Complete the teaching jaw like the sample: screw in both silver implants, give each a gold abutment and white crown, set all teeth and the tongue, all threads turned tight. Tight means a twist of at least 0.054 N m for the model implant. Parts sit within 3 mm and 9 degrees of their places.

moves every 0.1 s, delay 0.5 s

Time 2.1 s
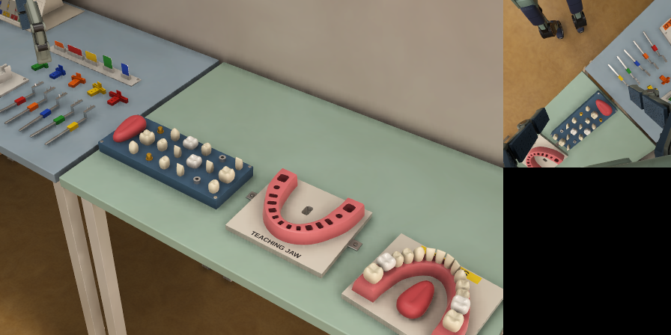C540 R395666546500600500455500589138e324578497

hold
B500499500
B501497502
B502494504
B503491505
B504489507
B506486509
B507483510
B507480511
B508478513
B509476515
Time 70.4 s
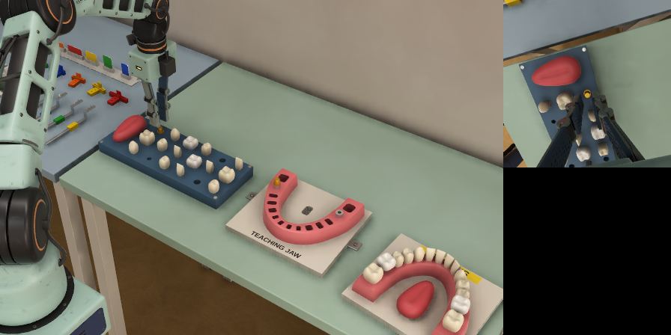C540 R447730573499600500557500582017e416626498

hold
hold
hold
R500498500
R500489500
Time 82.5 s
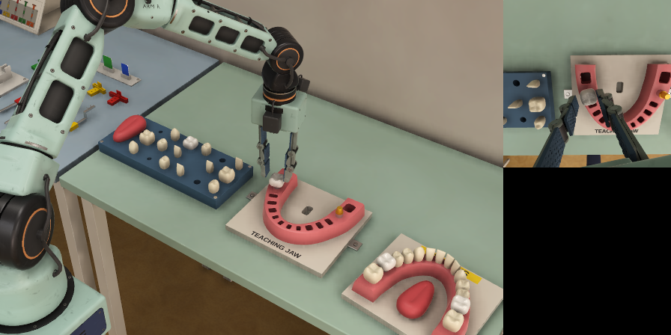C540 R513722522500600501596500471036e440614487

R453504538500463500500e482505507
R456504536501466500500e483507508
R459505533501469501500e488508507
R468507526500475501500e493508506
R480510516500484500500
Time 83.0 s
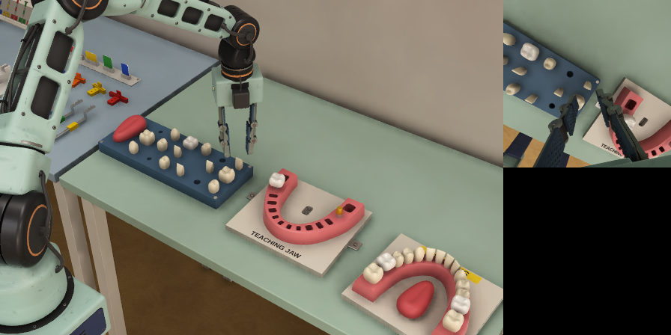C540 R489722541500600500594500534036e430613489

R490509508501492500500
R497504503
hold
hold
R500500500
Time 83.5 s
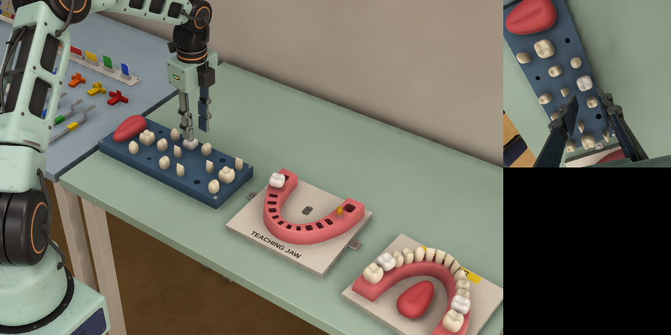C540 R468725559499600500561501580036e423617493

R500503500
R500507500
R500511500
R500514500
R500514499
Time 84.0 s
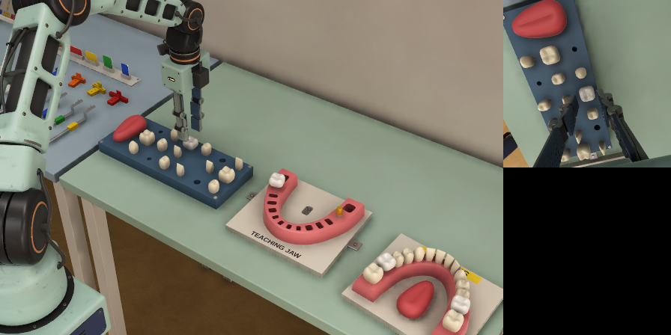C540 R466727560499600501557500582036e423618494

R500511500
R500506500500500500463
R500503500
hold
hold
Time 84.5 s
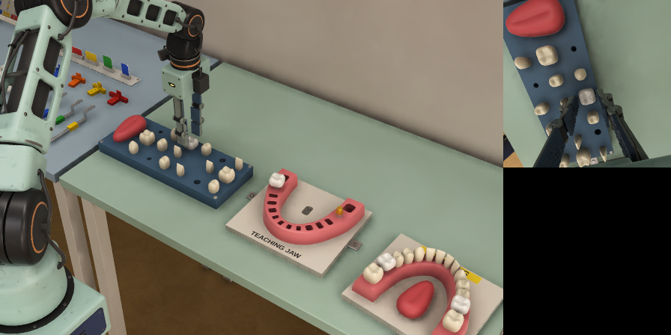C540 R466732560499600501557500582036e424620495

hold
hold
R500494500
R500482500
R504471496500497500500
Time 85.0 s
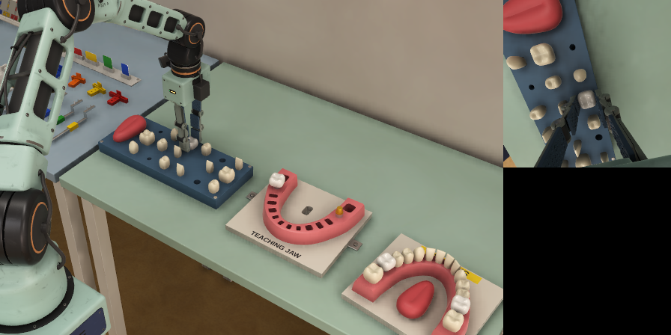C540 R466734560499600500557500582030e424621496

R513466490500493500500
R526471480499488500500
R539484470499482501500
R547495465500478501500
R549500463500477500500
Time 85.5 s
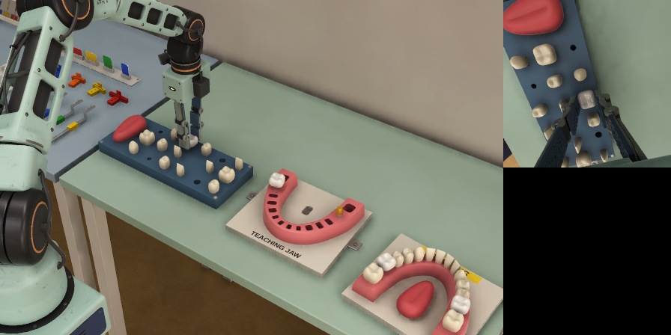C540 R466729560499600501557500582029e424617493

R548500463500477500500
R549500462500477499500
R549500462500477500500
R549500462499477500500
R548500464499477499500
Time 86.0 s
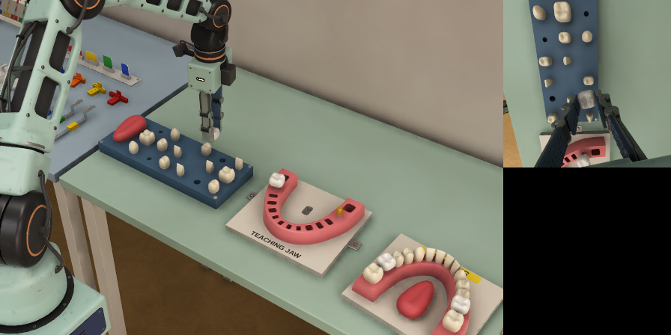C540 R485719545499600501529500596029e437609485

R547500464500477499500
R549500462500476500500
R548500463500477500500e530508483
R545502465500478500500e528510484
R542503468500480499500e527512484
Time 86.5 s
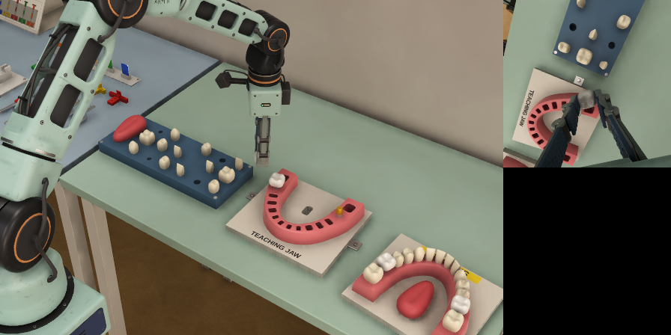C540 R512719525499600500485500599029e454608475

R532506475500484499500e522511488
R520509484500490499500e515509493
R510509493500495499500e508507498
Re503503500
hold
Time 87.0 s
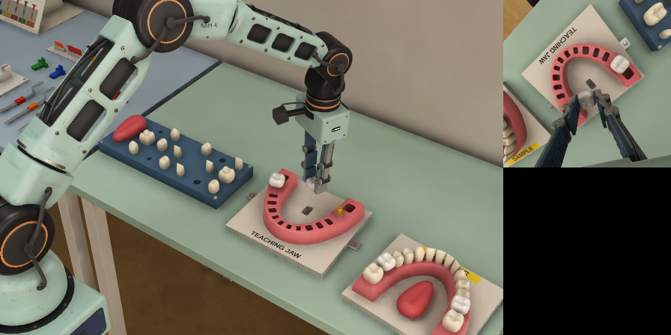C540 R538720505499600500445499583029e471613466

R499499500500500500500
hold
R500502500
R500504500
R500506500
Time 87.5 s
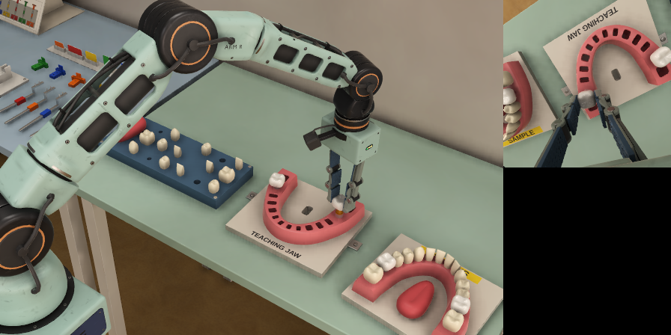C540 R546723499500600500434499575029e475616463

R500507500
R500507500
R500508500
R500506500
hold
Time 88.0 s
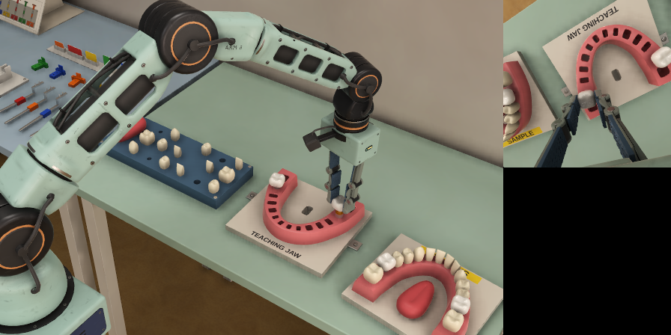C540 R546725499500600500434499575029e475616464

hold
R500501500500500501510
R500501500500500501507
hold
hold
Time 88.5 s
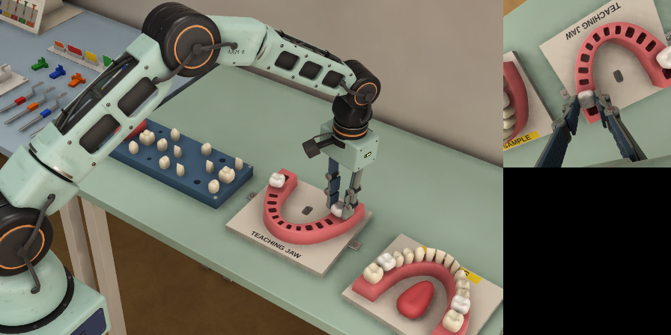C540 R546728499500600501434499575029e476618464

R500498500
R500490500
R496482502500503499500
R482483510500512499500
R466489519500521500500
R454496526500529501500
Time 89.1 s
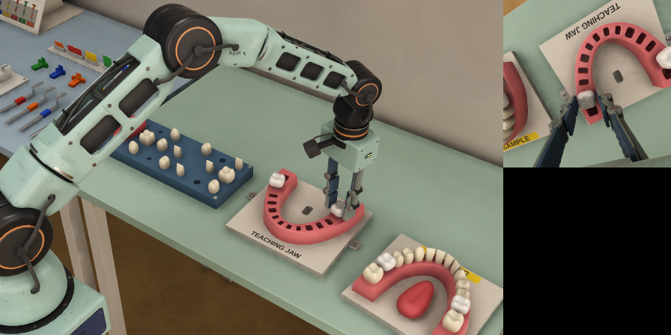C540 R546728499499600501434499575036e477618464

R448501529500534500500
R446503530499536500500
R445503531500537501500
R446503530500536501500e460495520
R446504530500536500500e459497520
